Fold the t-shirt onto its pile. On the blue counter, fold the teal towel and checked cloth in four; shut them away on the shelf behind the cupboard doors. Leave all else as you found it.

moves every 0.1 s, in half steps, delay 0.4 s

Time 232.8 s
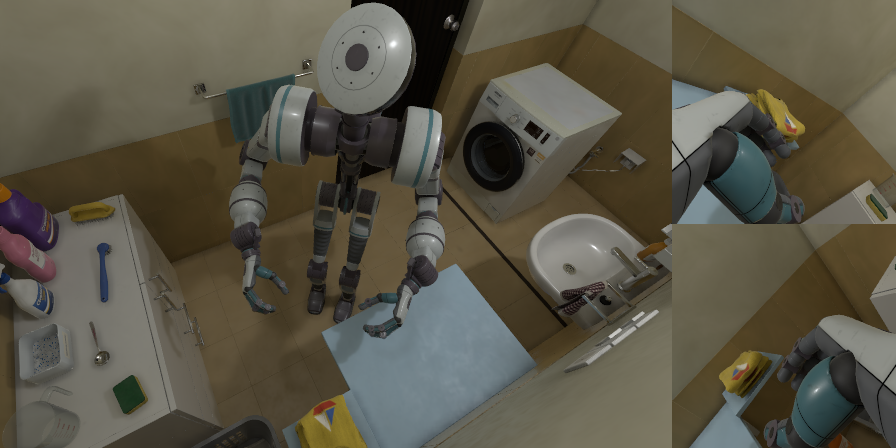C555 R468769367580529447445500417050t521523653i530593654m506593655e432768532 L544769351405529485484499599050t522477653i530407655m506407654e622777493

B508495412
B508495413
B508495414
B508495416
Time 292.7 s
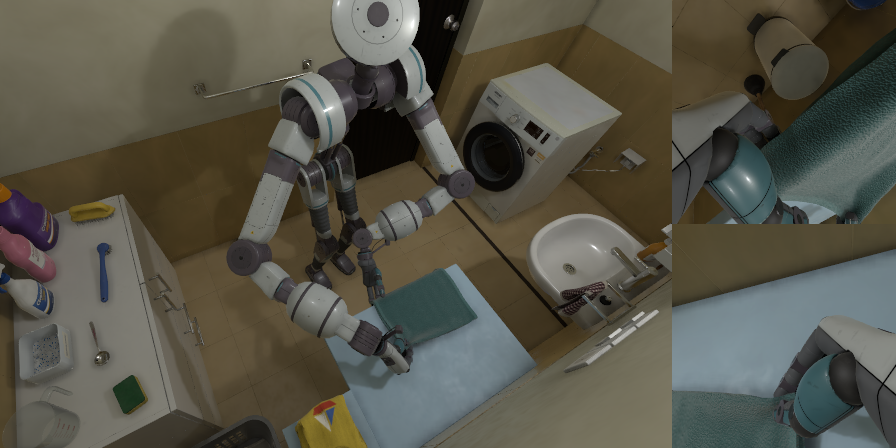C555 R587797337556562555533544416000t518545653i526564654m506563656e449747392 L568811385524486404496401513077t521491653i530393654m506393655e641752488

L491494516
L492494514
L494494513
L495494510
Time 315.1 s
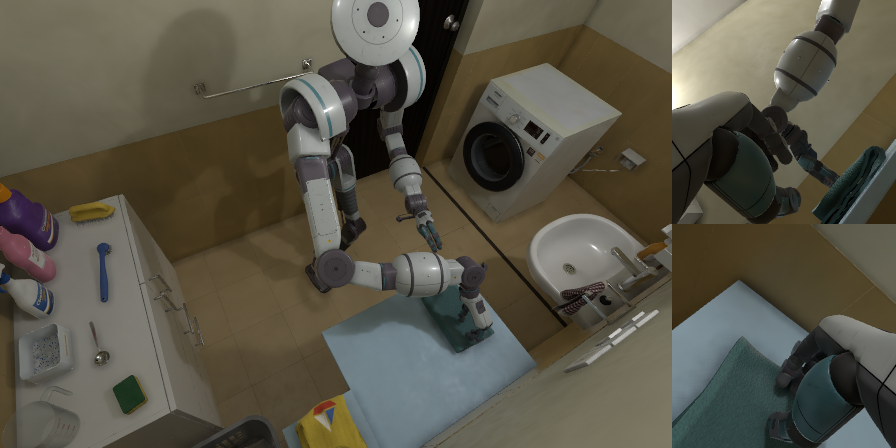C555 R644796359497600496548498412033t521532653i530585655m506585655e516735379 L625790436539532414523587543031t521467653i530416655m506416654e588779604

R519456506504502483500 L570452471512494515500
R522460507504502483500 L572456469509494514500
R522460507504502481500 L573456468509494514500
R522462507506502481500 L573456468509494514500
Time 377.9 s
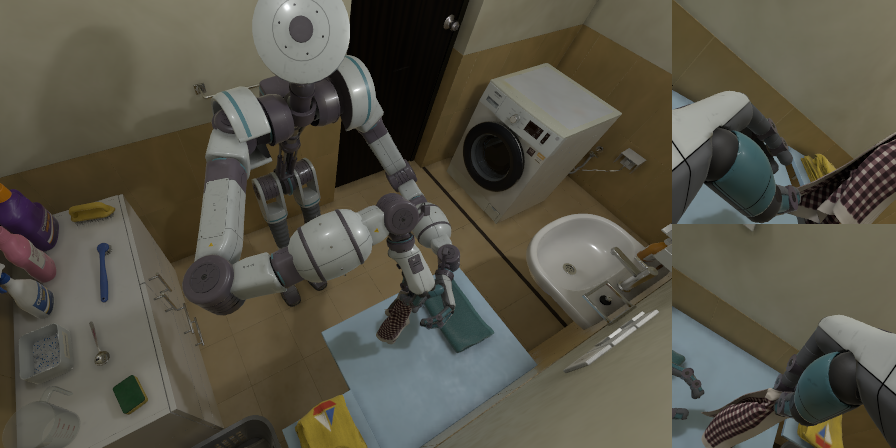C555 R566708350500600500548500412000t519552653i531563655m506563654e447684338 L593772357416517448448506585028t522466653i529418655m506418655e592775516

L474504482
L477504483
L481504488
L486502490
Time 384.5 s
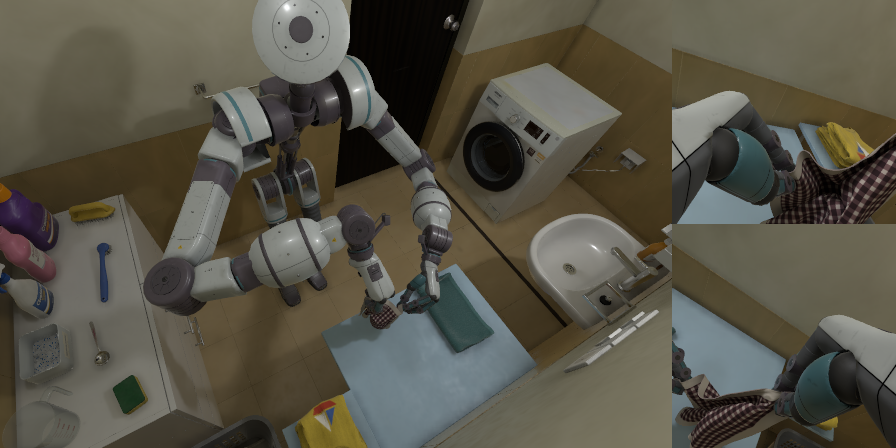C555 R543721350501600500548500412000t519552653i531563655m506563654e423692340 L578762361431558457450504586000t520450654i530437655m505440654e609762519

R455542506 L480490527517500477500
R458540507 L479492525514500475500
R459542509 L479498523516502475500
R460544509 L477504524516502475500
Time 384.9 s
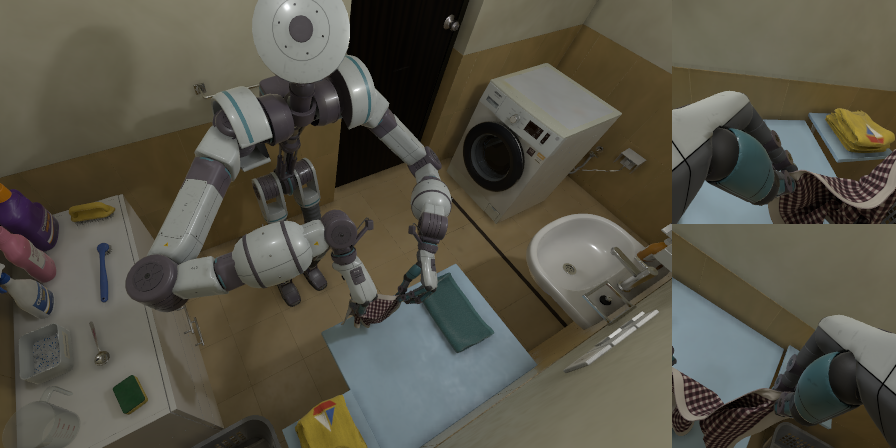C555 R534728351501600500548500412000t519552653i531563655m506563654e411694342 L575758367442573464450504587000t520450654i530437655m505440654e614757518

R460544507 L476504522516500475500
R462546508 L472508523516500475500
R460544509e456504519 L472508523516502475500
R460544509e457500521 L474508523516502475500
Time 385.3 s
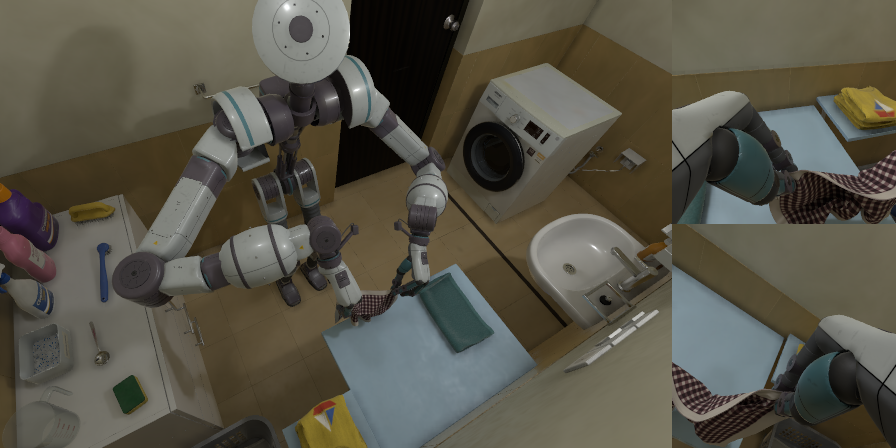C555 R525737352500600500548500412000t519552653i531563655m506563654e401697346 L572757373456585472451503587000t520450654i530437655m505440654e616754515

R460544509 L474508523516500475500
R462542508 L474508523516500475500
R460544509 L472512523517500477500
R462544508 L476510522515500477500
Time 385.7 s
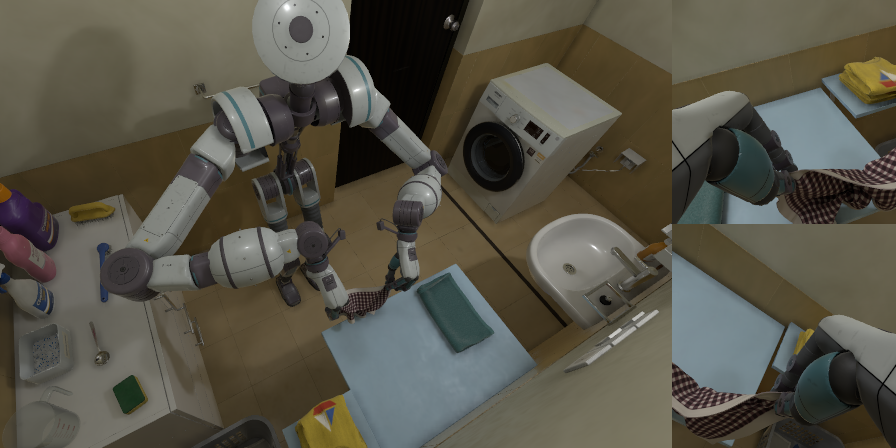C555 R517746354500600500548500412000t519552653i531563655m506563654e391699350 L567759378472594482451502587000t520450654i530437655m505440654e617753508

R466538506 L479506519513500478500e498492456
R474530505 L482506515512502481500
R481522505 L487504511510500486500
R490512502 L494504507506500493500
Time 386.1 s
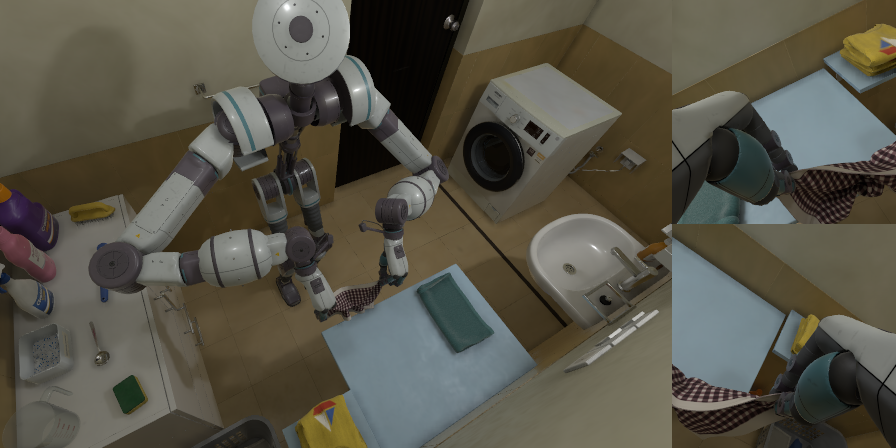C555 R509755355500600500548500412000t519552653i531563655m506563654e382700354 L562761383488599493451501587000t520450654i530437655m505440654e616752500

R496504501
hold
L500500500
hold
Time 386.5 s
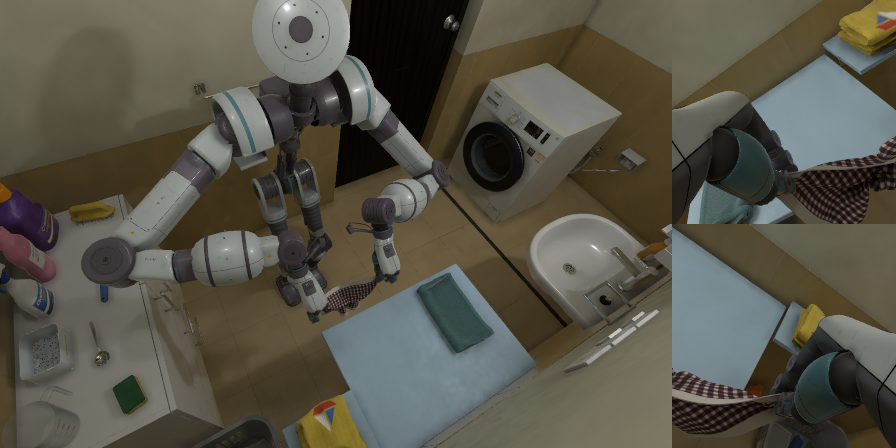C555 R504761356501600500548500412000t519552653i531563655m506563654e376700358 L559763387500600500451500587000t520450654i530437655m505440654e616751492

hold
hold
hold
hold
hold
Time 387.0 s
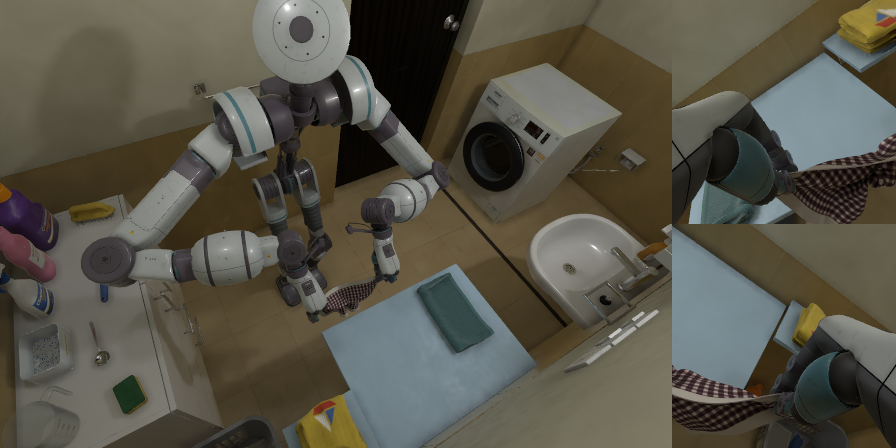C555 R504761356500600500548500412000t519552653i531563655m506563654e376700358 L559763387500600500451500587000t520450654i530437655m505440654e616751492

hold
hold
hold
hold
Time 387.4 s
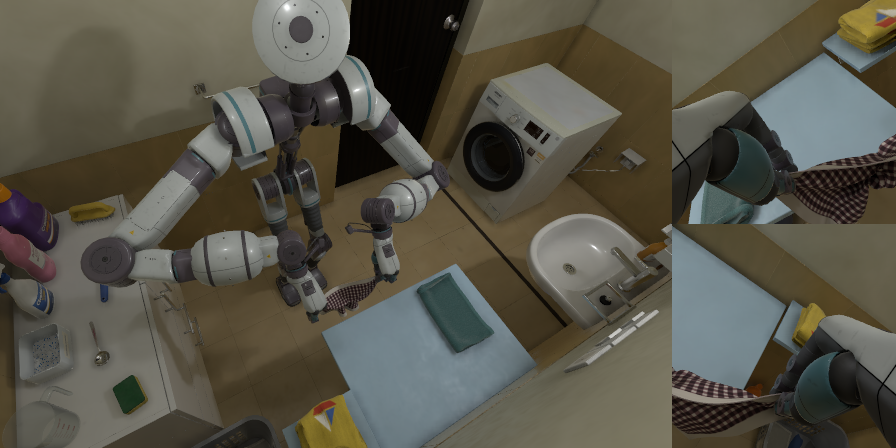C555 R504761356500600500548500412000t519552653i531563655m506563654e376700358 L559763387500600500452500587000t520450654i530437655m505440654e616751492

hold
hold
hold
hold
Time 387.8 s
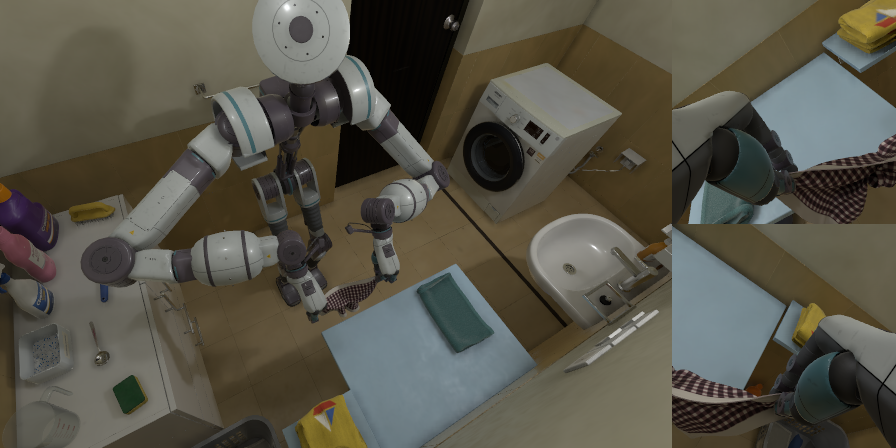C555 R504761356500600500548500412000t519552653i531563655m506563654e376700358 L559763387500600500452500587000t520450654i530437655m505440654e616751492

R500504500 L503504501
R503508501 L506510504
R505514502 L511514507
R508516503 L513516506
R508518505498500501500 L515518507
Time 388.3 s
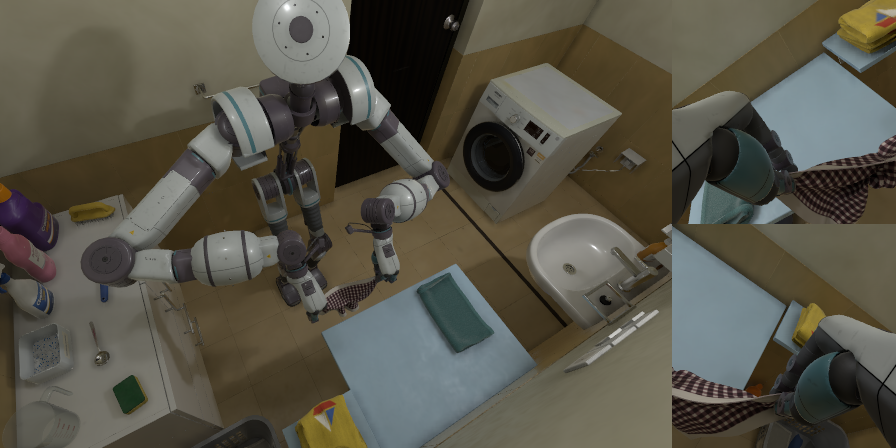C555 R504761356500600500548500412000t519552653i531563655m506563654e376700358 L559763387500600500452500587000t520450654i530437655m505440654e616751492

R510520505 L516522509
R510522505 L516522509
R508522505 L514522510
R506520504e511506496 L514520510
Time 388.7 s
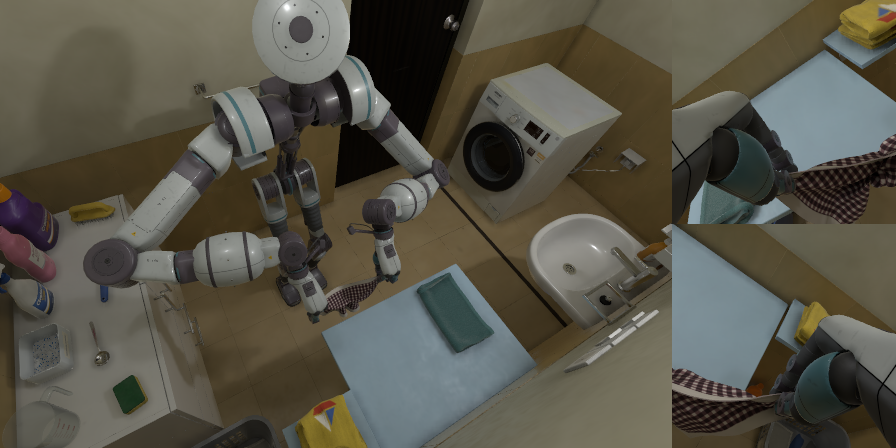C555 R505764357500600501548500412000t519552653i531563655m506563654e377702358 L561765388500600500451500587000t520450654i530437655m505440654e616752495

R508518503 L514518510
R507512502 L511514507
R505510502 L508510503
L505506502
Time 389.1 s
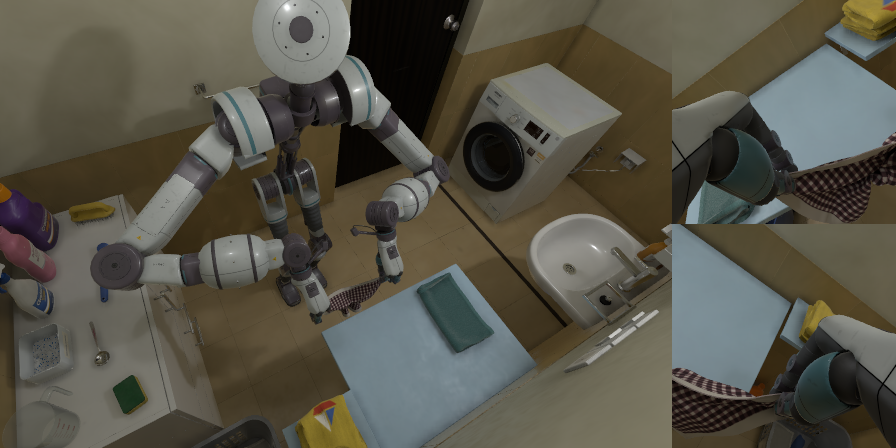C555 R507768358500600500548500412000t519552653i531563655m506563654e379705357 L564770389500600500452500587000t520450654i530437655m505440654e617752500

hold
R500500500
hold
hold
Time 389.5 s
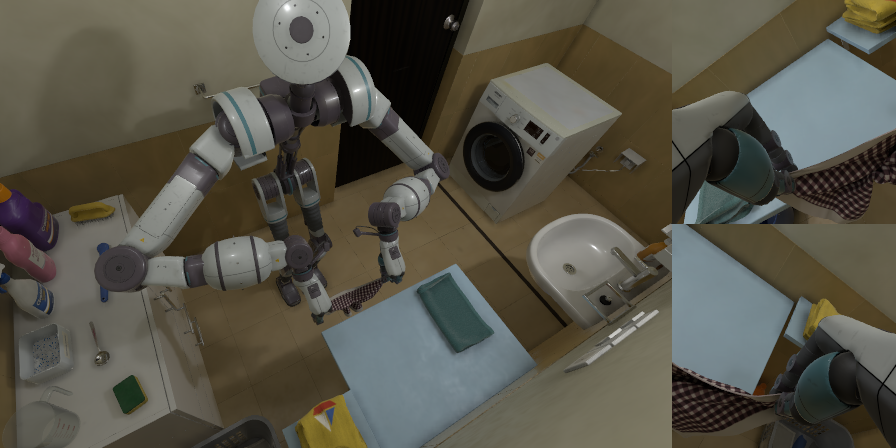C555 R508771358500600500548500412000t519552653i531563655m506563654e381706357 L567773391500600500452500587000t520450654i530437655m505440654e618752504

hold
hold
hold
hold
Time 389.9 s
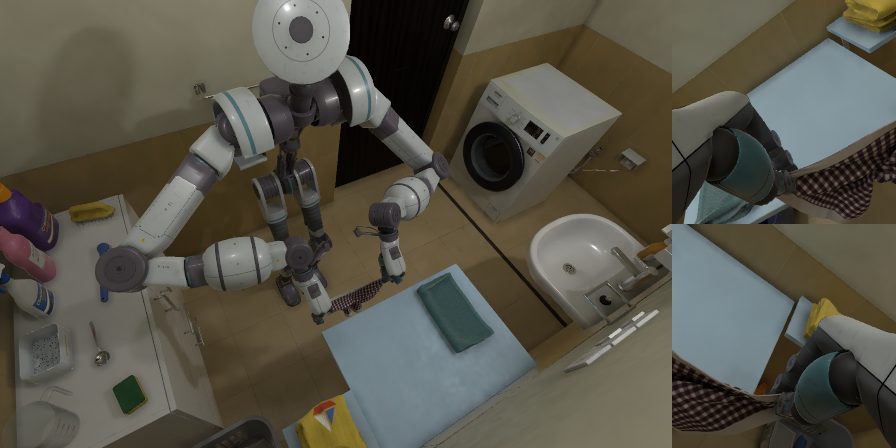C555 R508771358500600500548500412000t519552653i531563655m506563654e381706357 L567773391500600500452500587000t520450654i530437655m505440654e618752505

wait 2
R504490500 L503496497498500505500
R511476500 L507492495493500511500
R521462499 L512488493489500517500
R525454497501500502500 L516486492487500522500e512488543
R529446498 L517486489486500525500e514486548
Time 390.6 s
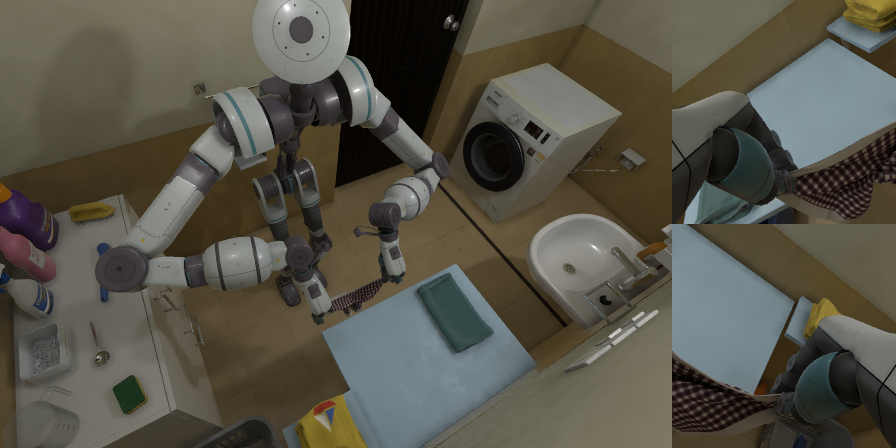C555 R508771358500600500548500412000t519552653i531563655m506563654e381706357 L567773391500600500452500587000t520450654i530437655m505440654e618752505

R531440497 L519484488484500525500
R533440496 L519484488485500527500
R533440496e538482477 L519482488483500528500
R533440496 L519482488483500528500
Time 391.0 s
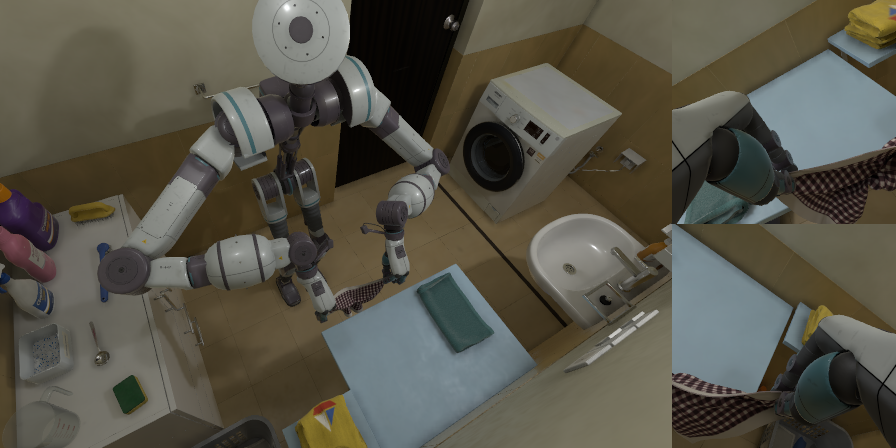C555 R511765358500600500548500412000t519552653i531563655m506563654e385706355 L569771389490599494452500588000t520450654i530437655m505440654e620751510

R531440497 L519484488483500528500
R532440499 L519486488483500528500
R533438496 L518486487483500528500
R533442496e542478480 L518488485483500528500
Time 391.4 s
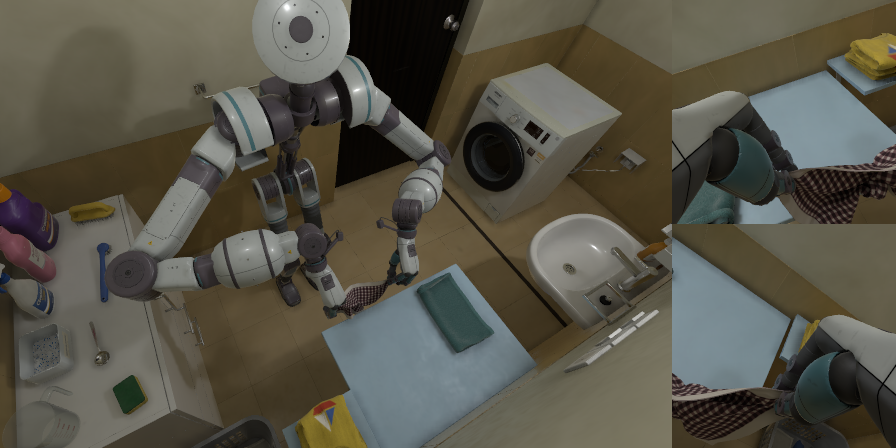C555 R518752358500600500548500412000t519552653i531563655m506563654e392703350 L572767386472595483452501588000t520450654i530437655m505440654e621748520

R534442494e544476481 L518492480484498525500
R538444492e546476480 L516496479484498525500
R542446493 L512500476483500528500
R545450489 L513506474483500528500
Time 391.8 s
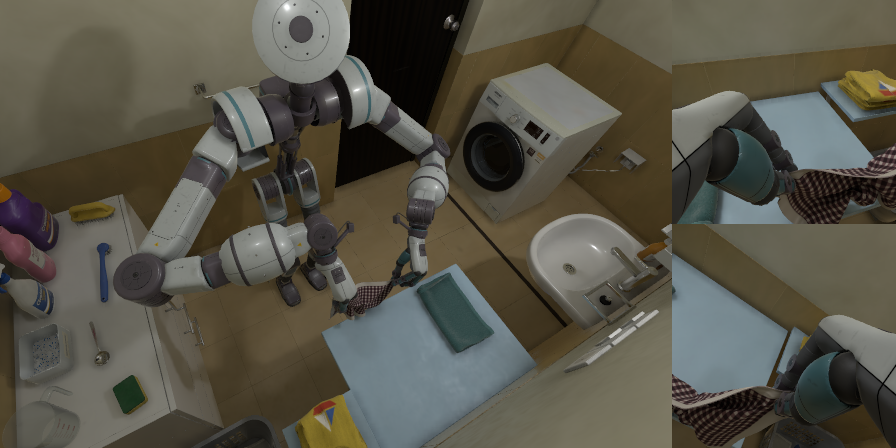C555 R524740357500600500548500412000t519552653i531563655m506563654e401699346 L574763383454585473452502588000t520450654i530437655m505440654e621747528

R547452489 L513508472483500528500
R551456487 L513510472483498528500
R552460485 L512512470485498527500
R554462484 L512510470484500525500
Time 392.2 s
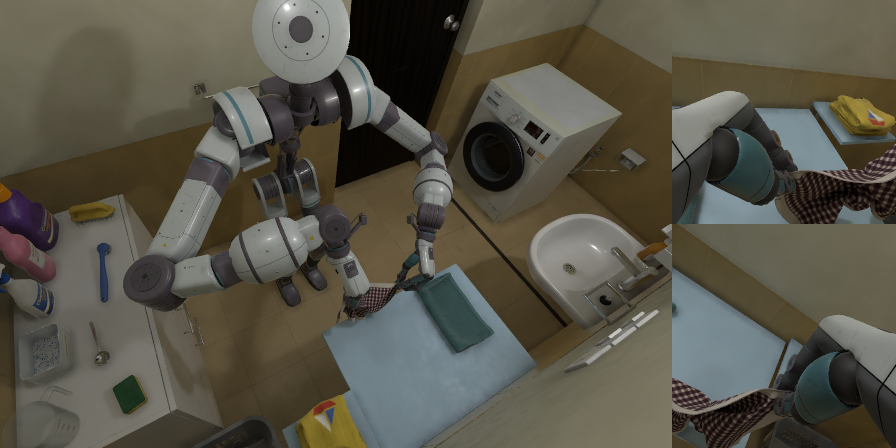C555 R532728356499600500548501412000t519552653i531563655m506563654e410695342 L577762379440571464451503587000t520450654i530437655m505440654e620749532

R554464484e554478490 L509510469482500526500
R556464483 L511512468483498528500
R556464483 L512512470485498527500
R552466485 L512510470486498525500
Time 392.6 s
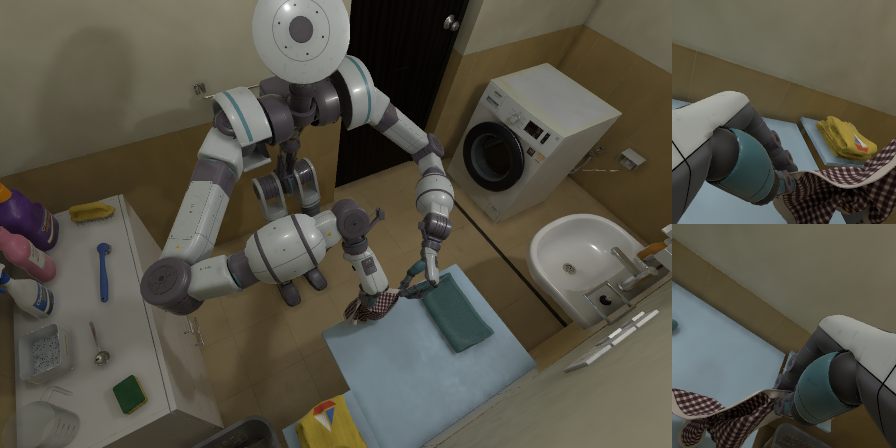C555 R542719354499600500548501412000t519552653i531563655m506563654e422692340 L579763372428554456450504587000t520450654i530437655m505440654e617752532

R546468487 L508510471487498522500
R536476488 L504510477488500519500
R526482490 L503506484490500514500
R515490494 L502504493
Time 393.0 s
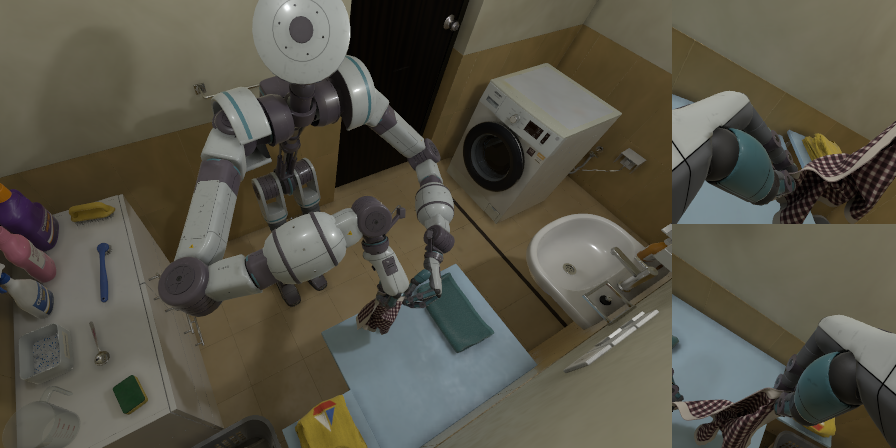C555 R553712350499600500548501412000t519552653i531563655m506563654e434687338 L581764366419534451450505586000t520450654i530437655m505439654e613757529

hold
hold
hold
hold
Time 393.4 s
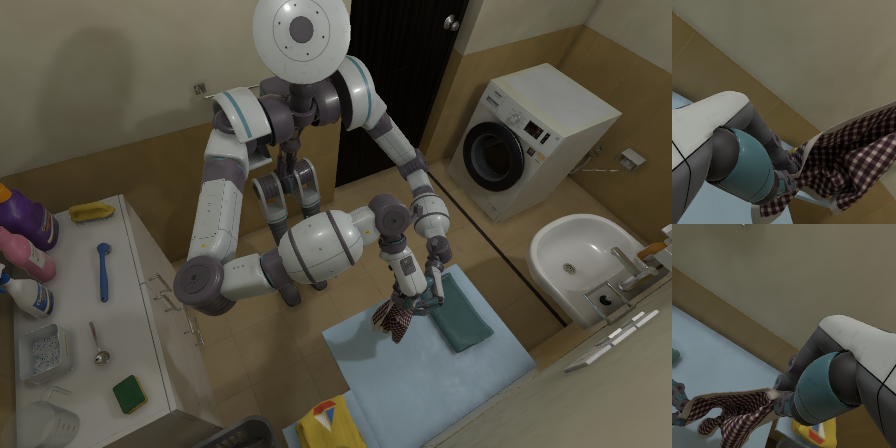C555 R561706348499600500548501412000t519552653i531563655m506563654e442685338 L583765361416518449449505586000t520450654i530437655m505439654e603767524

L499500498
hold
L499500498
hold
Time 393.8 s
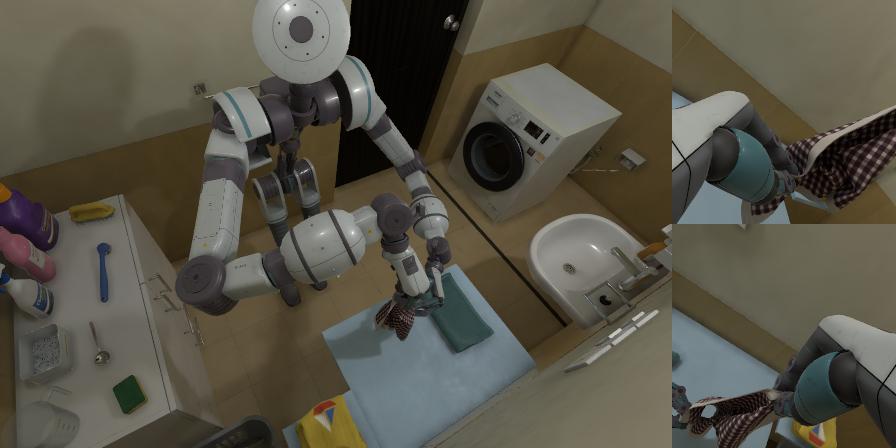C555 R562706348499600500548500412000t519552653i531563655m506563654e443685338 L583765361416517449449506586000t520450654i530437655m505439654e602767524

hold
hold
Lt503479491i499514494m501503497
Lt502497497i499497499m501490500
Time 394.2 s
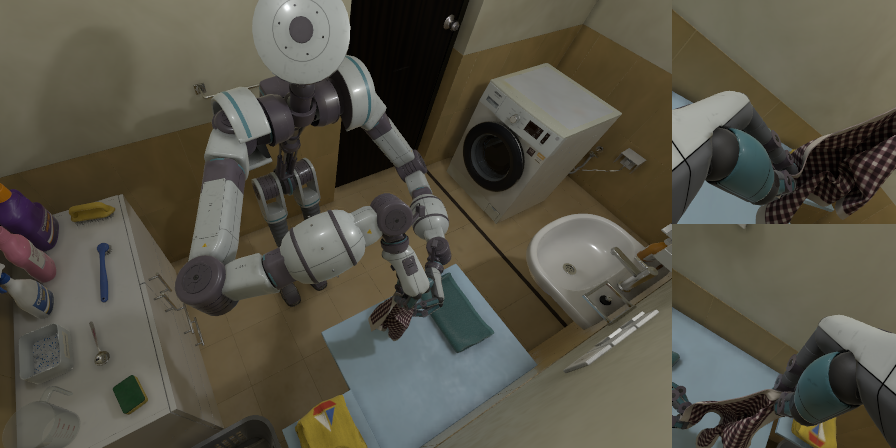C555 R562706348499600500548500412000t519552653i531563655m506563654e443685338 L583765360416517449449506586000t520450654i530437655m505439654e603767524

Lt501514499i499484500m501486499
Lt501518500i499482500m501480501
Lt501521501i500481500m500484501
Lt500509501i500491500
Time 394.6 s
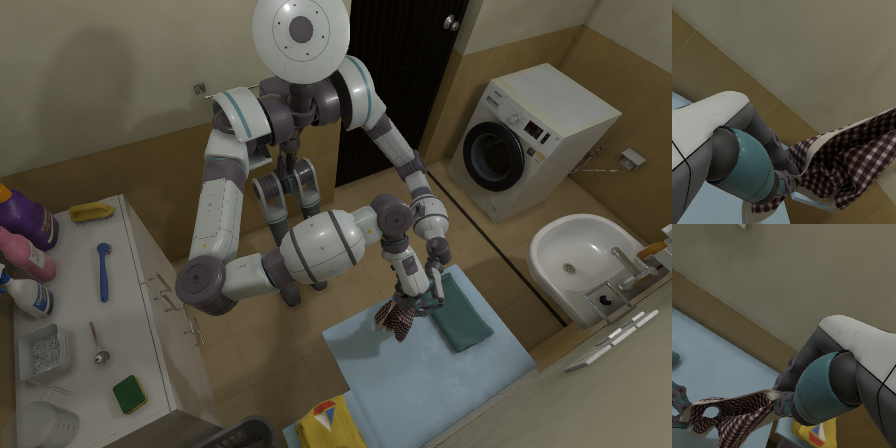C555 R562706348499600500548500412000t519552653i531563655m506563654e443685338 L583765360416517449449506586000t520450654i530437655m505439654e603767523

Li500497499m500497500
Lt500498500i500501500
hold
hold
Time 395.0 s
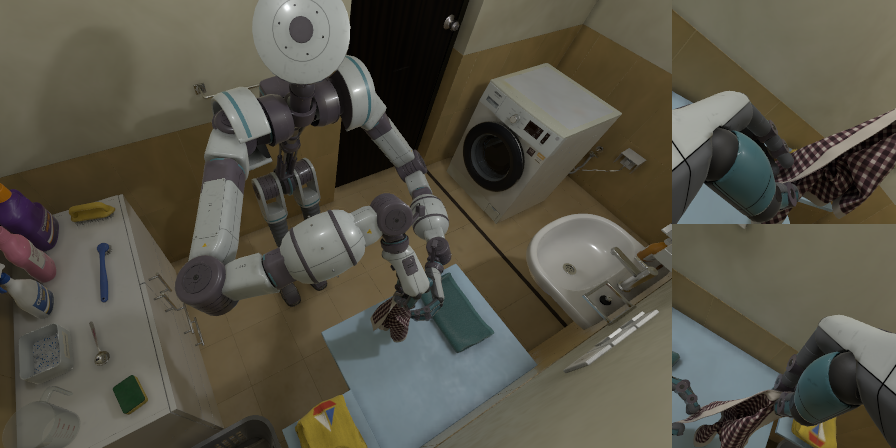C555 R562706348499600500548500412000t519552653i531563655m506563654e443685338 L583765360416517449449506586026t521466653i530419655m506420654e603767523

L503502503
L508506505
L516512509
L521518511498498501500
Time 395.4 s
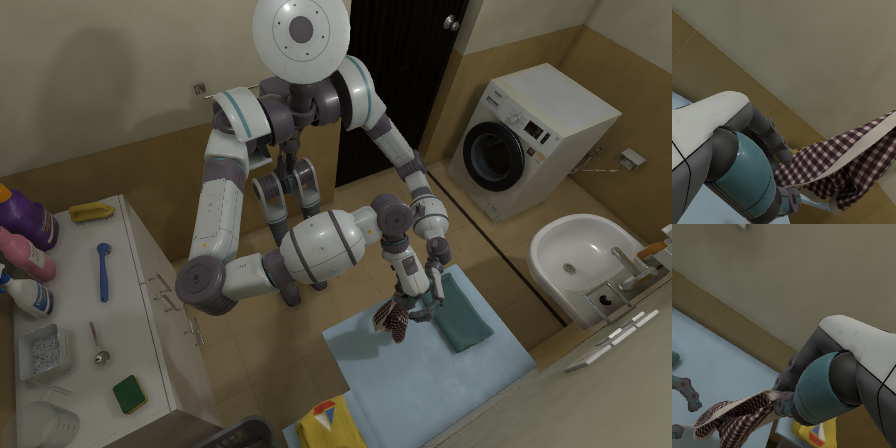C555 R562706348499600500548500412000t519552653i531563655m506563654e443685338 L583765360416517449449506586031t521467653i530416655m506416655e603767523

L526522513e489508511
L525526514
L523528510
L514536508
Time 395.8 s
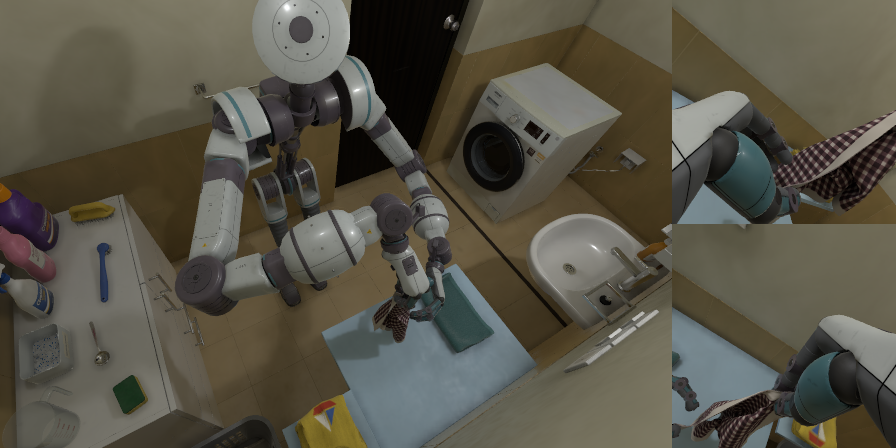C555 R562706348499600500548500412000t519552653i531563655m506563654e443685338 L584766361416517449449506586030t521467653i530417655m506416655e602768524

L510536505
L508534503
L505528502
L503522503
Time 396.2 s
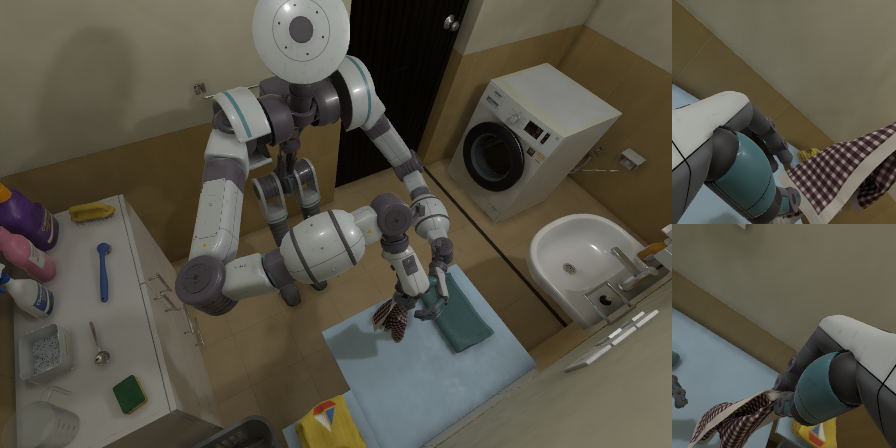C555 R562706348499600500548500412000t519552653i531563655m506563654e443685338 L589771364416517448448506585030t521467653i530417655m506416655e599770526

L503512503
hold
hold
hold
